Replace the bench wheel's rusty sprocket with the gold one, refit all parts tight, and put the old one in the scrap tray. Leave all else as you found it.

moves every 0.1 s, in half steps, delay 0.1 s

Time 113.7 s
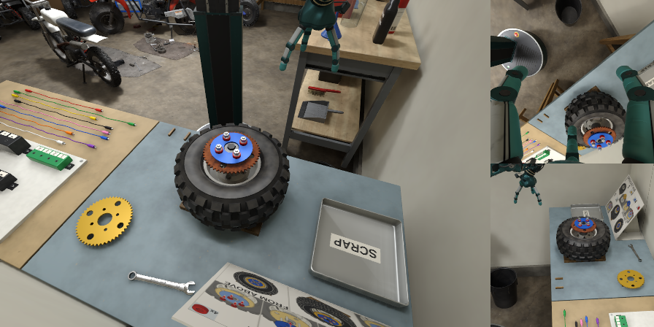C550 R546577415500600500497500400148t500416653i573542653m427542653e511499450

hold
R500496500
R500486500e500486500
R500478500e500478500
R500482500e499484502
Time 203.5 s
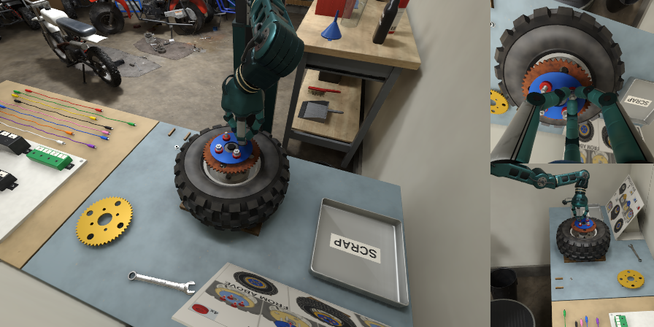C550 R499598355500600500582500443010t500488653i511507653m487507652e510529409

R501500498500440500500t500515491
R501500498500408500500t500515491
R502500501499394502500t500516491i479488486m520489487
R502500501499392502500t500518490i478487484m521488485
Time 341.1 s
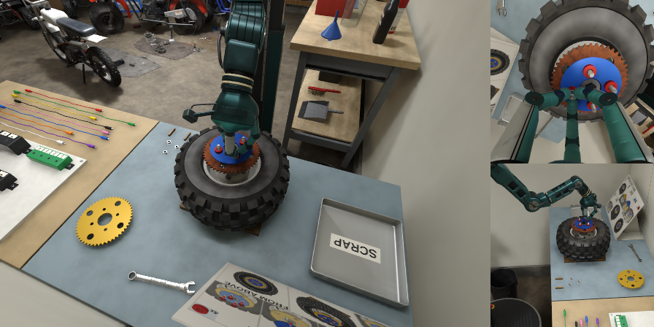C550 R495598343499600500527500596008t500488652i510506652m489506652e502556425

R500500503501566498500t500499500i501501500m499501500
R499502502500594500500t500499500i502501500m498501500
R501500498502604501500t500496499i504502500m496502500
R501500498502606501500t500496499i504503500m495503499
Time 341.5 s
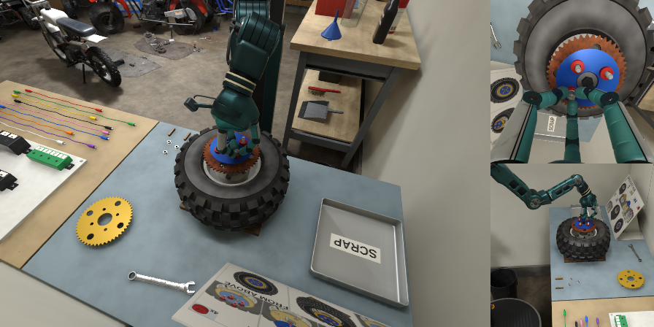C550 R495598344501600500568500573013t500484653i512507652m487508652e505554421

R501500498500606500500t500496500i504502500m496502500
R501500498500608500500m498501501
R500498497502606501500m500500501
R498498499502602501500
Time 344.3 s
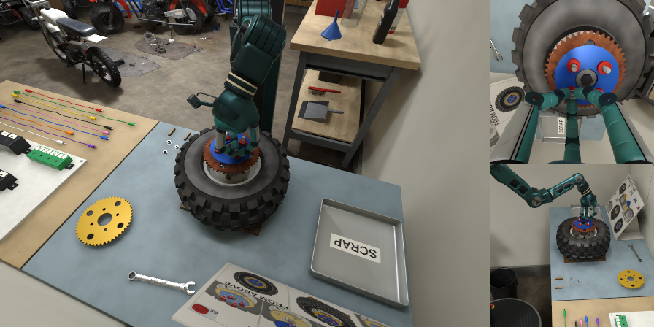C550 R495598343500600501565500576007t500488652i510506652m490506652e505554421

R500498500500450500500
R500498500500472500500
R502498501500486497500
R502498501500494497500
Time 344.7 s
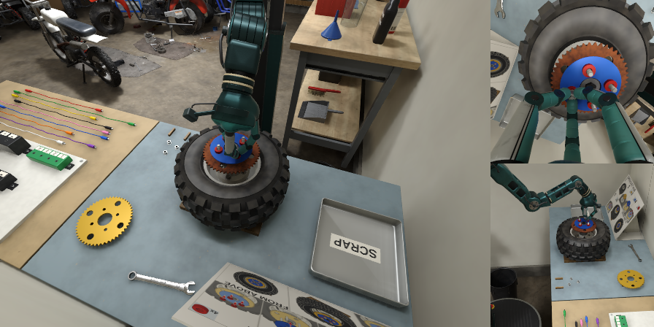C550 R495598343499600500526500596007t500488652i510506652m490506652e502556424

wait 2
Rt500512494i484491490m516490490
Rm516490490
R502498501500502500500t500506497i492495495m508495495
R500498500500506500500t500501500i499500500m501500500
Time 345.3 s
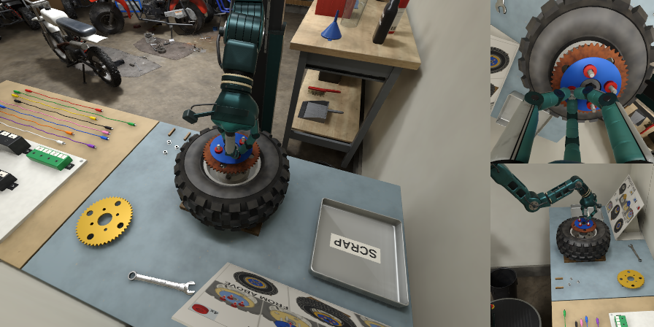C550 R495598343500600500524500597008t500487652i510506652m490506652e502556424

R500498500500514500500t500500499i501500500m499500500
R502500501500526500500t500499500i501501500m499500500
R502500501500550500500t500498499i501501499m499501499
R500500500502582501500t500498499i502501499m498501499
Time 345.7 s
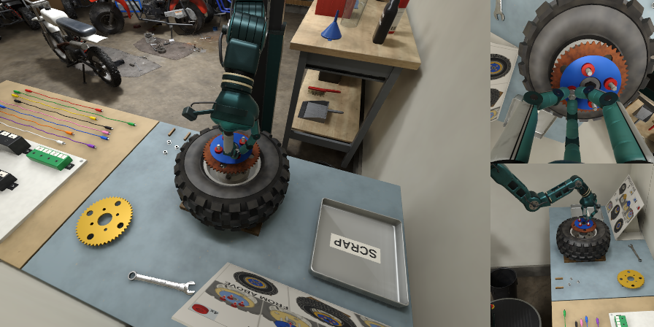C550 R495598343501600500535500594012t500486652i512507653m488507653e503556424

R500500500502600501500t500495500i505503500m495503500
R500500500500606500500t500494500
R501500498500606500500t500496501
R500500497502606501500t500500501
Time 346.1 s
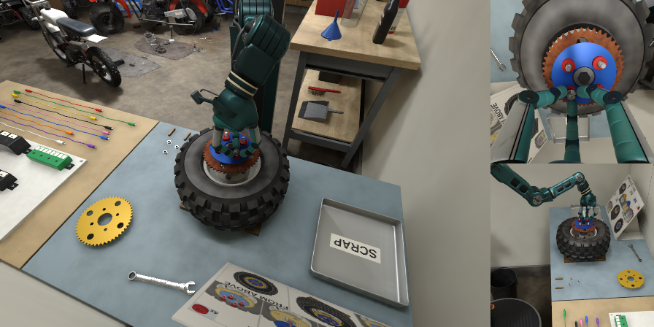C550 R495598344501600500587499549021t500480652i516509652m484509652e507551417

R501498498502608501500
R500498500502608501500t500501500
R498498499502590501500
R497498500502562501500
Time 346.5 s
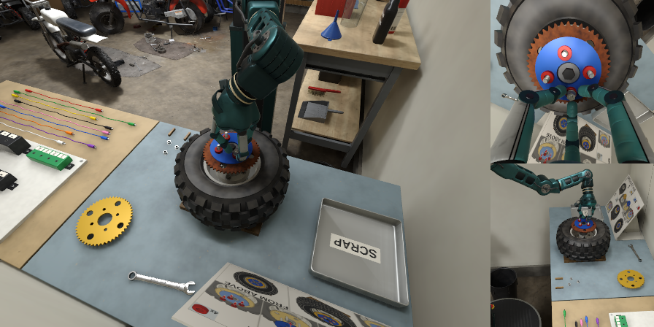C550 R496598343501600500595499470023t500480653i517510652m483510652e508536404

R499500502500538500500
R499500502500520500500
R500498500500510500500
hold
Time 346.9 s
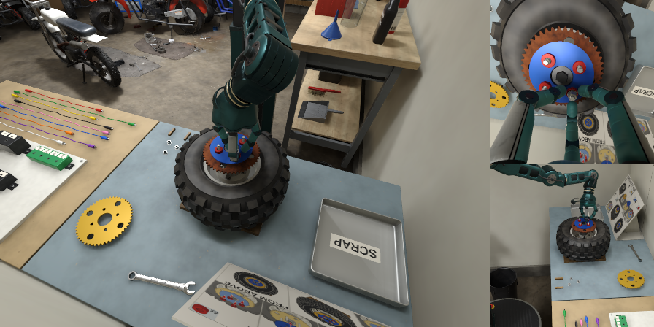C550 R495598343500600500580500440023t500480653i517510652m483510652e507526397

R500500500
hold
hold
R500500500500498500500t500505500i496498500m504498500
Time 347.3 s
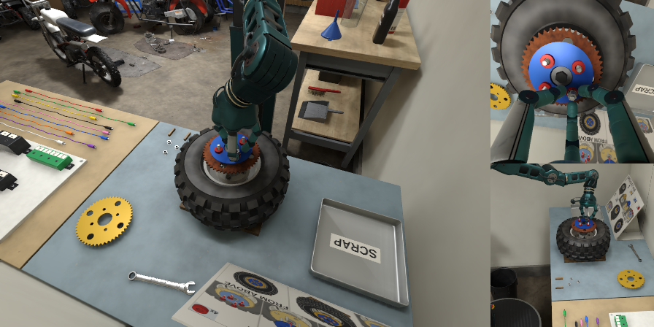C550 R495598343500600500579500438023t500480653i517510652m483510652e507525397

R500500500500496500500
R500500500500494500500t500505500i496497500m504498500
R500500500500494500500t500505500i495497500m504497500
Rt500505500m504497500
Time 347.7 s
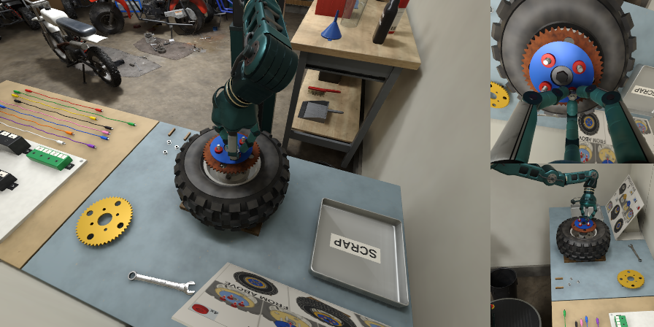C550 R495598343500600500580500441015t500485653i514508653m486508652e507526397

R502502501500494500500t500501500m501500500
R502502501500488500500t500507496i491495494m509495494
R500502500500474500500t500514492i482490488m518489488
R501500498500440500500t500519488i477487483m525486482
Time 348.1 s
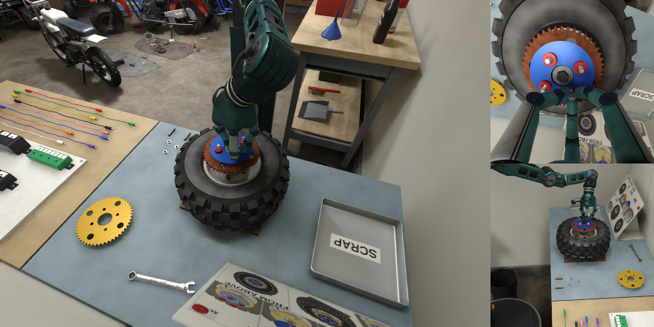C550 R495598343500600500584500445010t500487653i511507653m487507653e507528399

R501498498498408499500t500518489m523487484
R502498501498394499500
R502498501500392500500
R502500501500392500500i479488485
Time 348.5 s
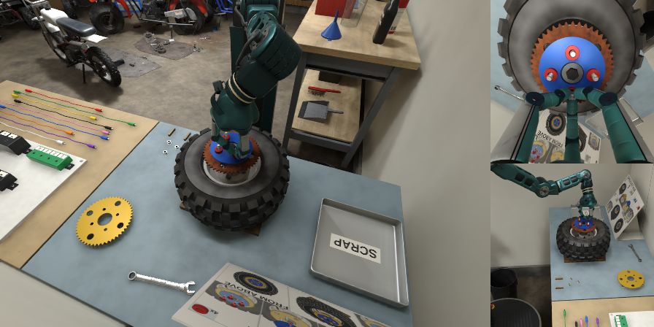C550 R495598343501600500600499503007t500489652i510506651m489506652e508543410

R502500501498390499500
R502498501497390500500
R502498501497396500500
R502498501498420499500
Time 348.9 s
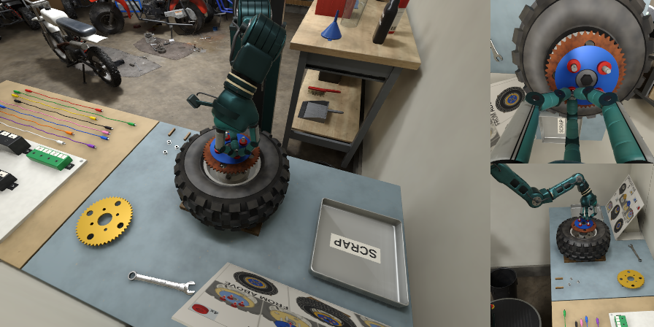C550 R495598343500600501565500576007t500489652i510506651m489506652e505554421

R502498501498448499500
R502500501500472497500
R502498501500486497500
hold
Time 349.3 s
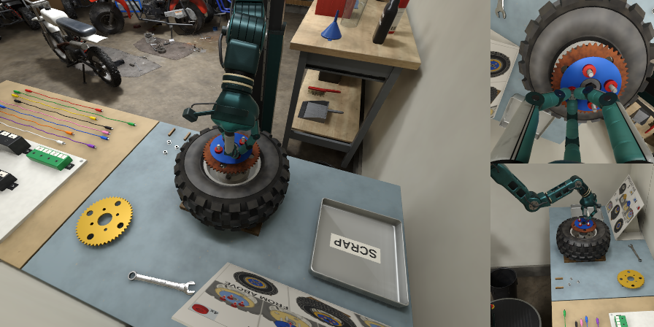C550 R495598343500600500526500596007t500489652i510506651m489506652e502556424

R502498501500498500500
hold
hold
R502498501500504500500t500509495i489493493m512493493
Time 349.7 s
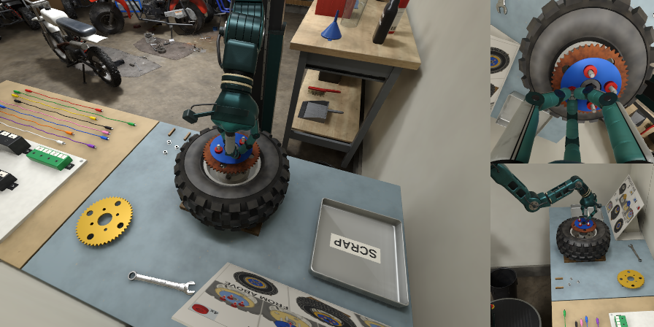C550 R495598343500600500523500597007t500489652i510506651m489506652e502556424

R502498501500510500500t500501500i499500500m501500500
R502498501500522500500t500499500i501500500m499500500
R502498501500536500500t500499500i501501500m499501500
R502500501500566500500t500499499i501501499m498501499
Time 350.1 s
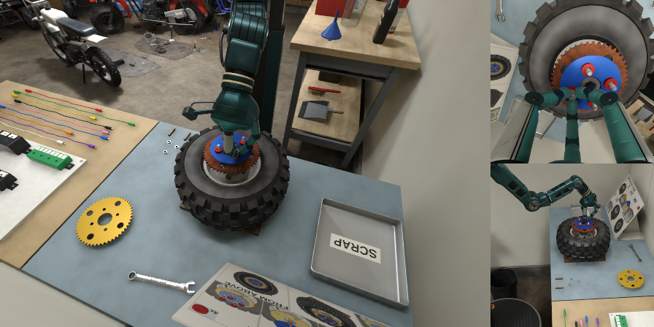C550 R495598343500600500535500594011t500486653i512507652m488507652e502556424

R500502500501592498500t500498499i502501499
R500500500500604500500t500495499i504503500m496503500
R500500500502606501500t500495500i505503501m496502501
R501498498502606501500i503502501
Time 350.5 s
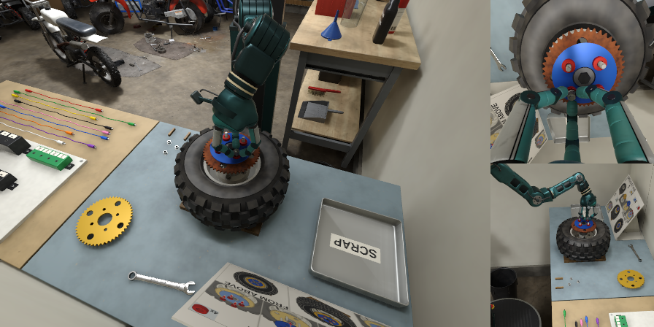C550 R495598344501600500587499549018t500482652i515509652m485509652e506552419

R501498498502606501500
R501500498502608501500
R498500499500602500500
R497498500500578500500
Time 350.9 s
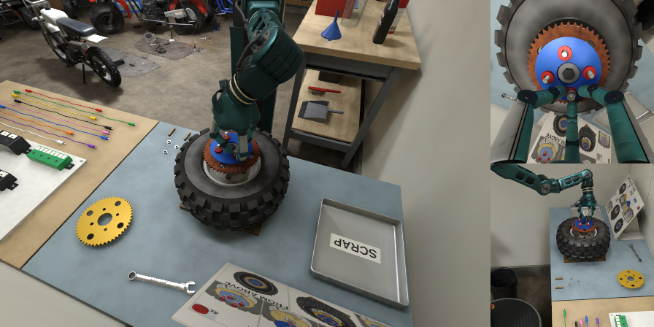C550 R496598343500600500596500471023t500479652i517510652m483510652e508539406

R499498502502550501500
R499498502500528500500
R500498500500514500500
hold
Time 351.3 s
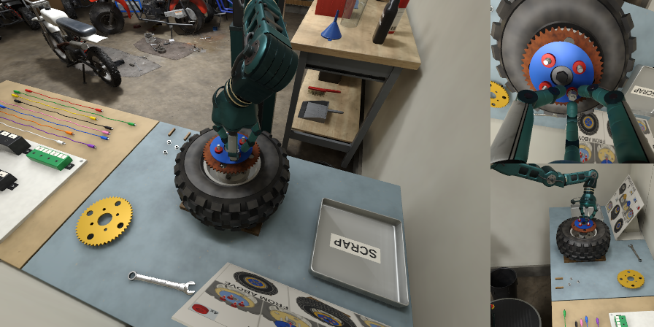C550 R495598344500600500580500440023t500479652i517510652m483510652e507527398

hold
hold
hold
R500500500500498500500t500504500i496498500m504498500
R500500500500496500500
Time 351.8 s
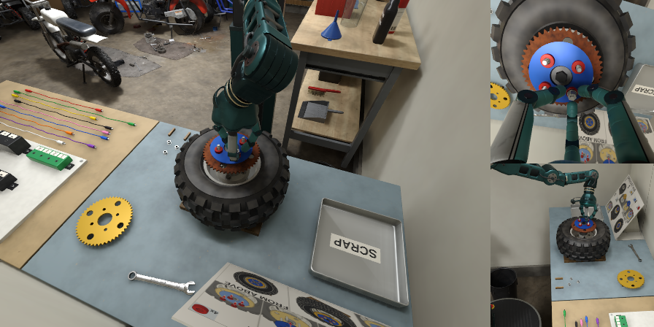C550 R495598343500600500579500439023t500480652i517510652m483510652e507525397

R500500500500496500500t500504500i496498500m504498500
R500500500500496500500t500504500i496498500m504498500
R500500500500496500500t500504500i496498500m504498500
R500502500500494500500t500504500i496497500m501500500
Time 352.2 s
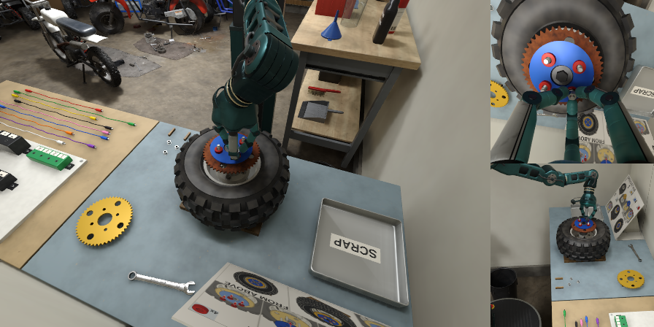C550 R495598343500600500581500442013t500485652i512507653m487507653e507526397

R499502502500488500500t500501500i498499499m502499499
R500500500500474500500t500507496i490494493m511494493
R500502500498440499500t500514492i481489487m520488487
R500502500498408499500t500513493i483490489m519489489
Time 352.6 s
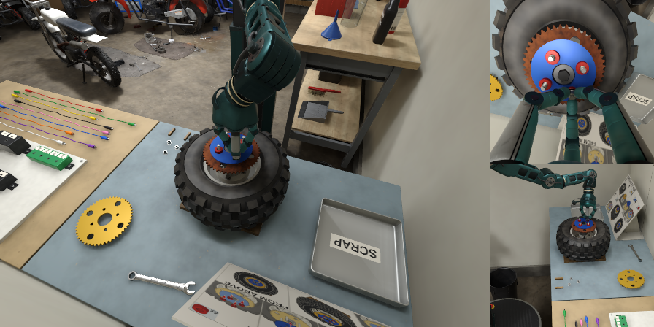C550 R495598343500600500590500456009t500487652i511506652m489506652e507530400

R502498501500394500500t500513493i483490489
R502500501499392502500t500514492i481489487m519489487
R502500501499390502500t500516491i479488486m522487485
R500500503500390500500t500517490i478487484m523487484
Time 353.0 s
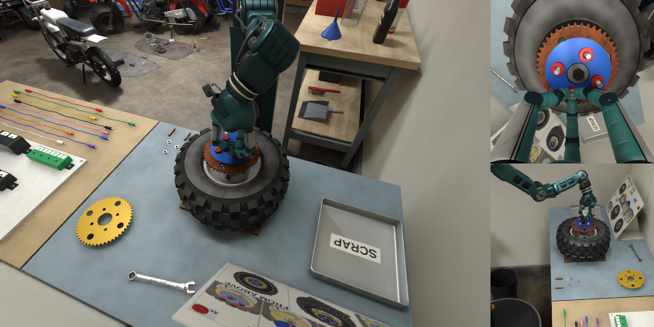C550 R495598343500600500594500533007t500487652i510506651m490506652e508547413

R499500502498390499500
R500500500498396499500i479488485m522487484
R500498500498420499500
R500500500498448499500
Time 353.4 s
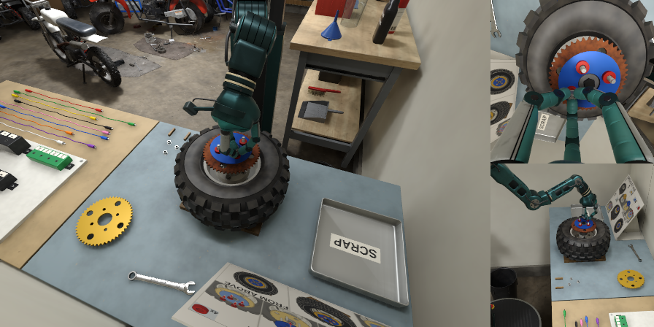C550 R495598343500600501543500590007t500488651i510506651m490506652e504555423

R500500500498472499500
R500498500500486500500
hold
hold
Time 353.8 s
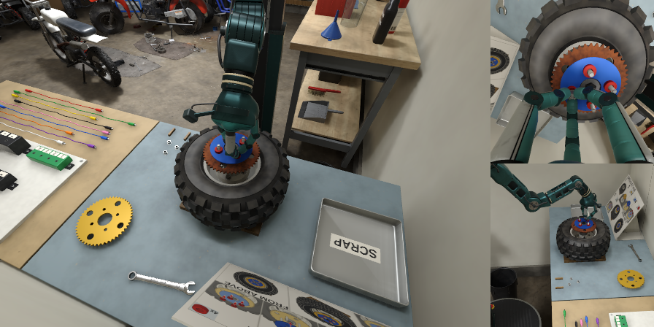C550 R495598343499600500524500597007t500488651i510506651m490506652e502556424

hold
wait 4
R500498500498504499500t500509495i489493493m512493493
R500496500498510499500t500499500i499500500m501500500
R500498500500520500500i501500500m499500500
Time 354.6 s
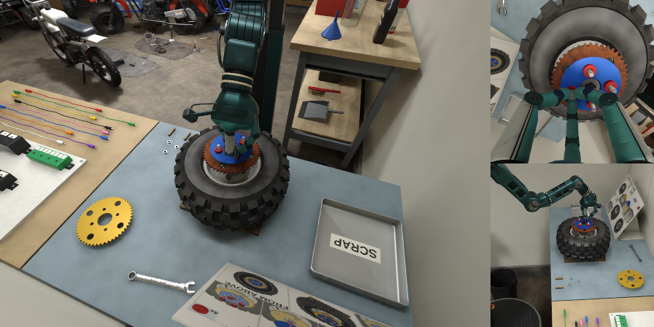C550 R495598343500600500526500597008t500487651i510506652m489506652e502556424

R500498500500536500500t500499500i501501500m499501500
R502500501502566501500t500498500i501501499m499501499
R502500501503592500500t500498499i502501499m498501499
R501500498500604500500t500495500i505503500m495503500
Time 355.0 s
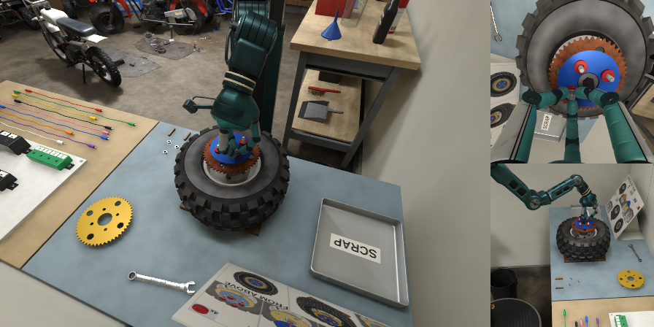C550 R495598343500600500561500579013t500484652i512507652m487507652e504555423

R500500500500606500500t500494500
R500500500502606501500t500497501
R501500498502606501500i502501501
R501500498502608501500
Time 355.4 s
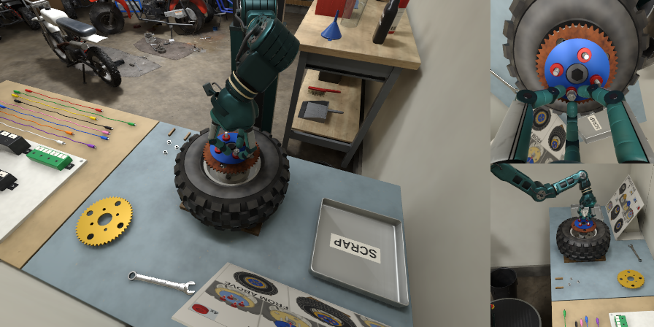C550 R495598343501600500599499511023t500479652i517510652m483510652e508547413

R498498499500602500500
R498498499500578500500
R499498502502550501500
R499498502500528500500
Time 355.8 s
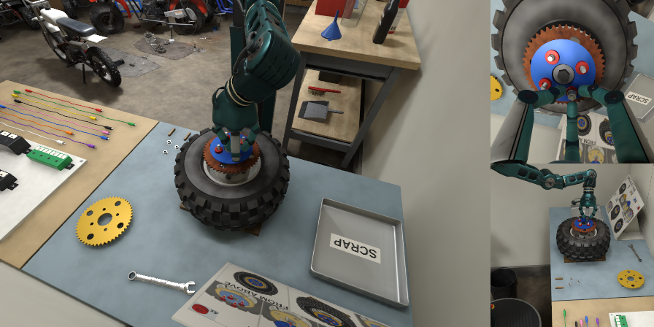C550 R495598343500600500585500447024t500480652i517510653m482510652e507531400

R500500500500514500500
hold
hold
R500500500
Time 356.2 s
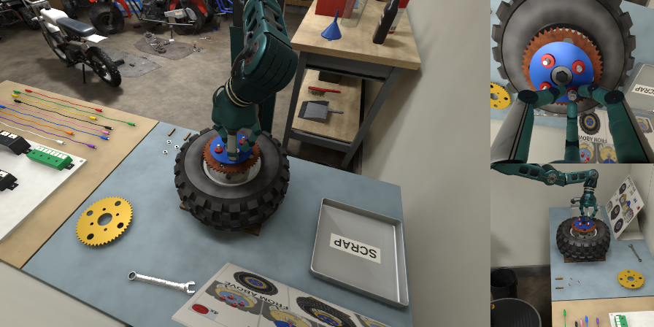C550 R495598343500600500579500439024t500480652i517510653m482510652e507525397

hold
hold
Rt500502500i497499500m502499500
R500500500500496500500t500505500i496497500m504497500
Ri495497500
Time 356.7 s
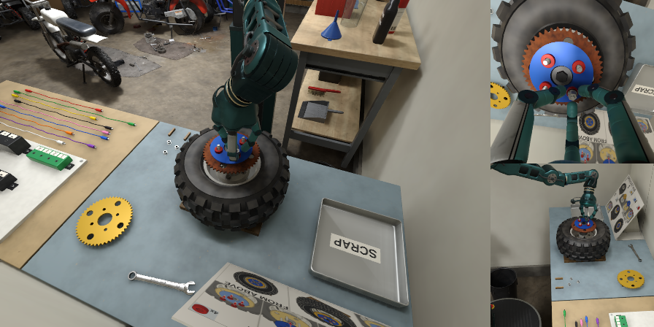C550 R495598343500600500579500439023t500480652i517510653m483510652e507526397

R500500500500496500500t500505500i495497500m505497500
R500500500500494500500t500505500i495497500m505497500
R502502501500494500500t500505500i497498500m505497500
R500500500500488500500t500501500i497498499m502499499
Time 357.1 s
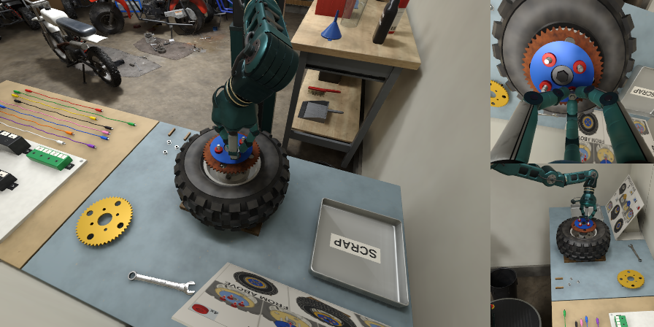C550 R495598343500600500582500442012t500486653i512507653m487507653e507527398

R500500500500474500500t500507496i489493493m511494493
R500502500498442499500t500514491i480488486m520489486
R500502500498412499500t500519489i475486482m524486482
R502500501500398500500m523487484
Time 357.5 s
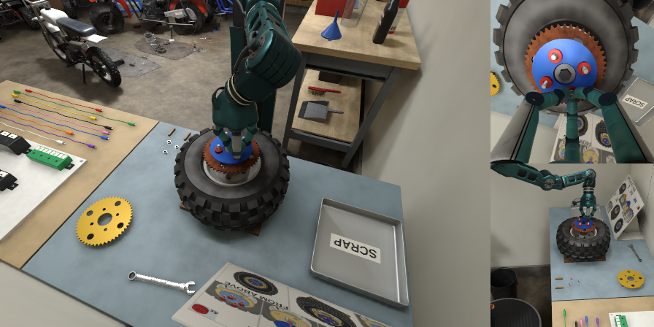C550 R495598343501600500593499463008t500488652i511506652m489506652e508535403

R502500501500392500500t500517490i477487484
R502500501500390500500
R502500501499392502500
R502500501497392500500
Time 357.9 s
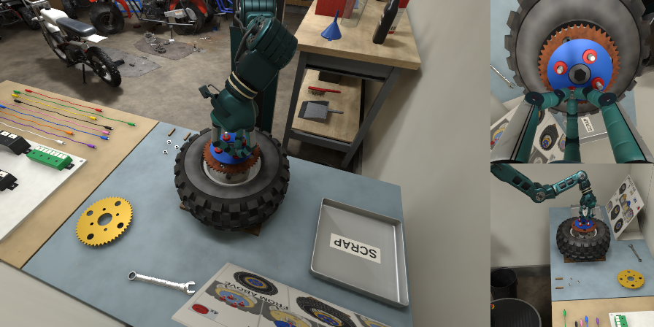C550 R495598343501600501591499542007t500488652i510506652m489506652e507549415

R502500501498394499500
R502498501498416499500
R502500501498446499500
R502500501500470497500
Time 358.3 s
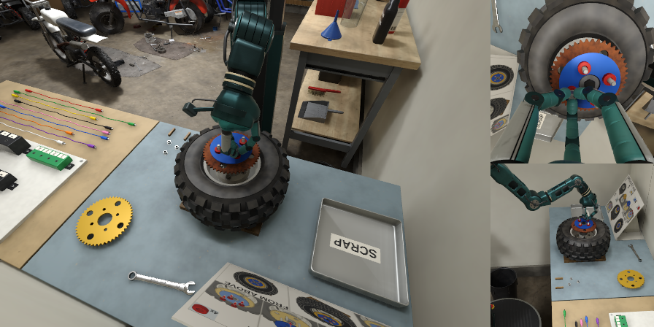C550 R495598343499600500538500592007t500488652i510506652m489506652e503556424

R502498501500486497500
R502500501500494500500
R502500501500498500500
hold
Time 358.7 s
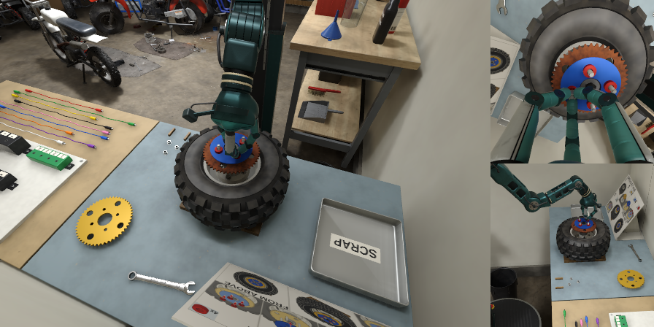C550 R495598343500600500524500597007t500488652i510506652m489506652e502556425

hold
R502498501500504500500t500510495i487492492m513492493
R502498501500510500500t500501500i499499500m501499500
R502498501500520500500t500499500i501500500m499500500
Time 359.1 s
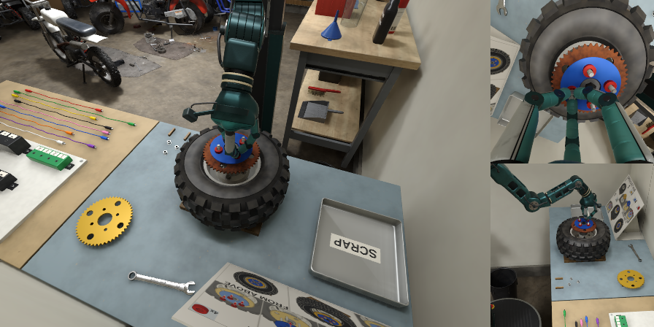C550 R495598343500600500526500597008t500488652i510506652m489506652e502556425

R502500501501536498500t500499500i501501500
R502500501501566498500t500499499i501501499m499501499
R500500500500592500500t500498499i502501499m498501499
R500500500502604501500t500495499i505503500m495503500
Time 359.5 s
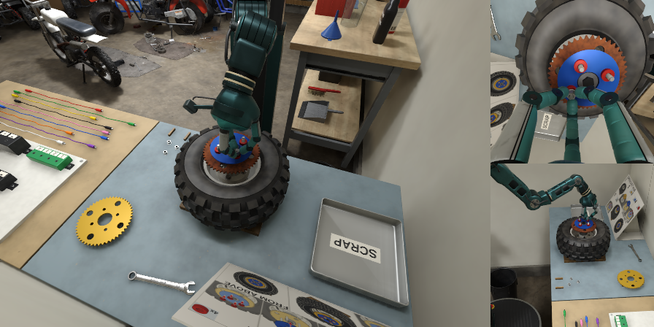C550 R495598344501600500561499580013t500484652i512507652m488507652e504555423

R500500500502608501500t500495500
R500498497500608503500
R500498497500606500500t500499500
R501500498500606500500
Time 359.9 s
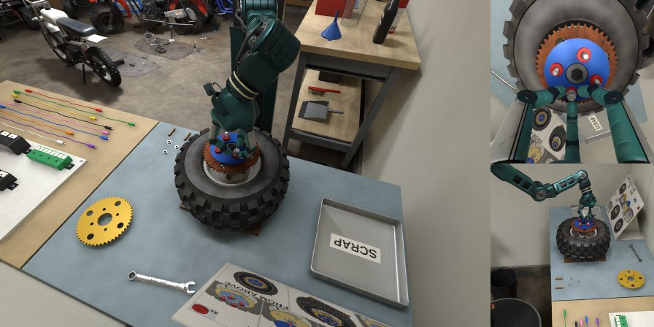C550 R495598343500600500599500510023t500479652i517510652m483510652e508546413

R498500499502602501500t500501500
R498498499502578501500
R499498502500550500500
R499498502500528500500
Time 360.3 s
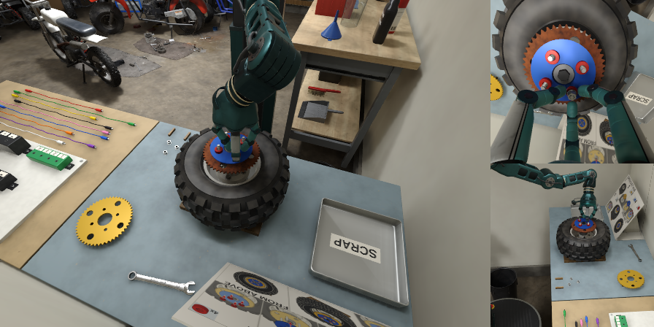C550 R495598343500600500585500447023t500480652i517510653m483510652e507531400

R500498500500514500500
hold
hold
hold
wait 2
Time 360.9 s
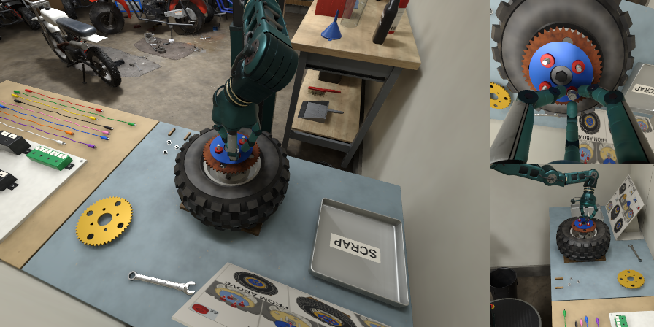C550 R495597343500600500579500439023t500480652i517510653m483510652e507526397

R500502500
hold
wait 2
R500500500500498500500t500504501i496497500m503498501
R500500500500496500500
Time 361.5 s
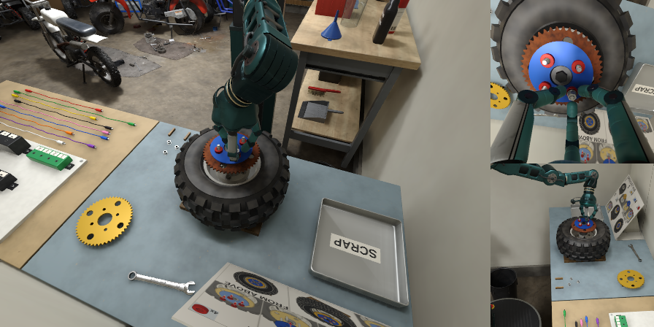C550 R495598343500600500579500439023t500480652i517510653m483510652e507525397

R500500500500496500500t500505500i495497500m504498500
R500500500500496500500t500506500i495497500m505497500
R500500500500494500500t500506500i495497500m505497500
R500500500500494500500t500501500i499500500m505497500
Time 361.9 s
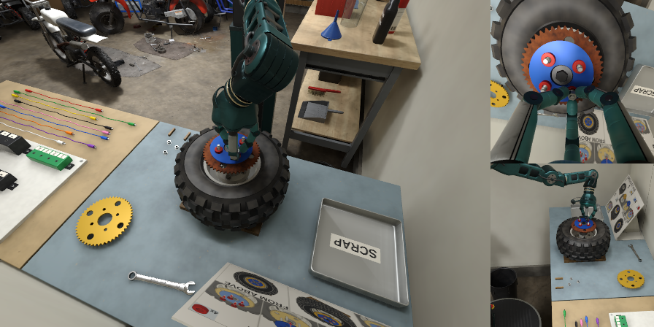C550 R495598343500600500581500441012t500486653i512507653m487507653e507526397

R500500500500488500500t500507496i490494494m509495494
R500502500500474500500t500515491i481489487m518490487
R500502500500442500500
R502500501500408500500i483490489
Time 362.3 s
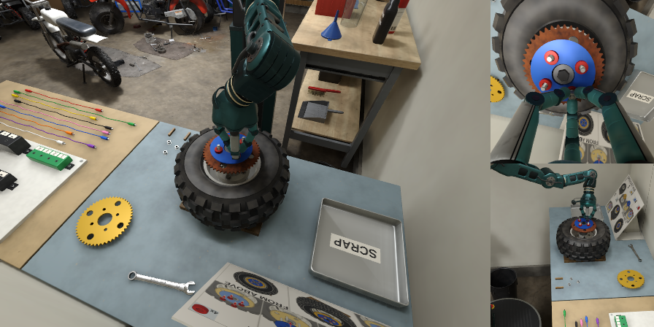C550 R495598343500600500587500451008t500488652i511506652m489506652e507531400

R502498501500394500500i482489488
R502498501500392500500t500516491i480488486m519489487
R502500501498390499500t500518490i478487485m521488485
R502500501498390499500t500519489i477487484m522487484
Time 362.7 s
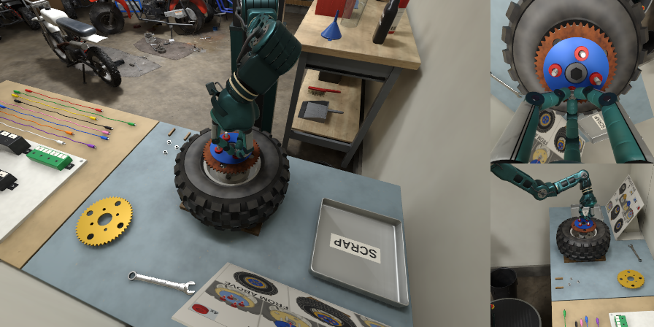C550 R495598343500600501597500523008t500488652i510506652m489506652e508546413

R502498501498390499500
R502498501498396499500
R502498501497420500500
R502498501498448499500
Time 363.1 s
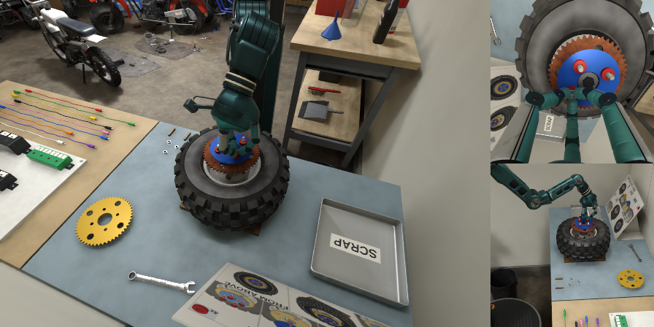C550 R495598343500600501549499587007t500488652i510506652m490506652e504555423

R500498500500472497500t500516491i480488487m519489487
R500498500498486499500t500513493i484490490m515491490
R502498501500494500500
hold
